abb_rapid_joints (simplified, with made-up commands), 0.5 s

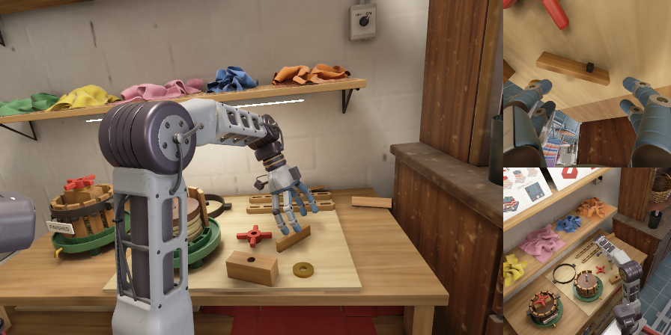R joints 21 6 101 -24 79 10, 650 -249 77, -22 -35 -91, 90 -43 -5, 100, tips 18 -57 147, 18 59 147, -18 59 147, -18 -58 147. Torso joints 14. Base. Camera -54 -240 458, 94 14 -31, 11 -99 -11
MoveAbsJ [20.8,6.4,101.1,-24.2,78.7,10.1], v10, fine, tool0;
g_MoveTo 100.0;
Set_thumb [18.1,-57.2,146.5];
Set_index [18.4,58.8,146.7];
Set_middle [-18.4,58.8,146.7];
Set_ring [-18.4,-58.2,146.7];
Set_torso [13.6];
Set_base [0.0,0.0,0.0];

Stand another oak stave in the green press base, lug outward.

MoveAbsJ [24.8,6.5,99.8,-18.0,75.0,-16.2], v50, fine, tool0;
g_MoveTo 68.3;
Set_thumb [18.1,-45.1,146.5];
Set_index [18.4,36.7,146.7];
Set_middle [-18.4,36.8,146.7];
Set_ring [-18.4,-35.7,146.7];
